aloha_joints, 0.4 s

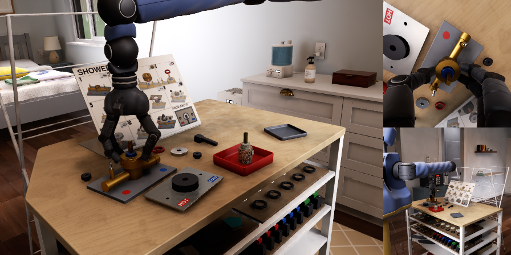R joints 90 8 -98 80 -82 2 139, 785 109 77, 1 0 -100, 92 39 1, 50, tips 0 -37 177, 15 35 178, -15 35 178. Torso joints 740. Camera 233 694 420, 50 -80 -33, -85 -52 -4
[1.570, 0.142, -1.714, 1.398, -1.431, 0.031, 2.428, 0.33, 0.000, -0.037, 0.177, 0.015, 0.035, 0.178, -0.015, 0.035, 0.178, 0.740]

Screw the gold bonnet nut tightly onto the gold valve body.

[1.609, 0.136, -1.767, 1.409, -1.391, 0.077, 2.340, 0.37, 0.000, -0.041, 0.177, 0.015, 0.040, 0.178, -0.015, 0.040, 0.178, 0.738]
